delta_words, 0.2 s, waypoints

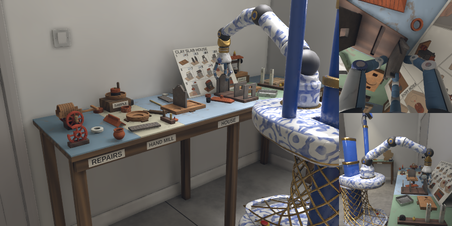R 305 345 1795, 0 100 -1, -59 0 81, 40, tips 0 -28 147, 24 14 147, -24 14 147. Base. Camera 442, -1 29 96, 100 3 0

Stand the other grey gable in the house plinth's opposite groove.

R right 0 tipaway 0 close 17t500509501i492495500m508496500
